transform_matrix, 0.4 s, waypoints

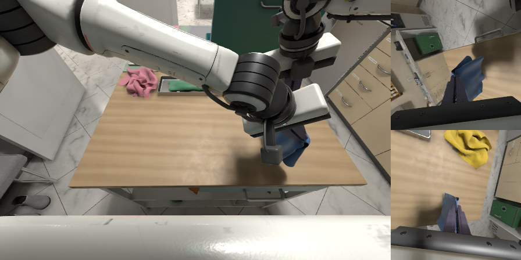R 444 -264 1010, 0 -35 -94, -1 -94 35, 5. L 338 -259 1009, 13 -72 -69, 14 70 -70, 3. Base. Head 0 55. Camera 142 0 1310, 57 0 -82, 0 -100 0
right matrix: 1.000 -0.009 0.002 0.444 -0.008 -0.936 -0.352 -0.264 0.005 0.352 -0.936 1.010; gripper: 0.005
left matrix: -0.981 0.141 0.132 0.338 0.004 0.698 -0.716 -0.259 -0.193 -0.702 -0.685 1.009; gripper: 0.003
base: 0.000 0.000 0.000
head: -0.001 0.962

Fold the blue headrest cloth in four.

right matrix: 1.000 0.007 0.006 0.442 0.009 -0.916 -0.402 -0.318 0.003 0.402 -0.916 1.010; gripper: 0.007
left matrix: -0.985 0.137 0.109 0.336 -0.007 0.595 -0.803 -0.313 -0.175 -0.792 -0.585 1.009; gripper: 0.000
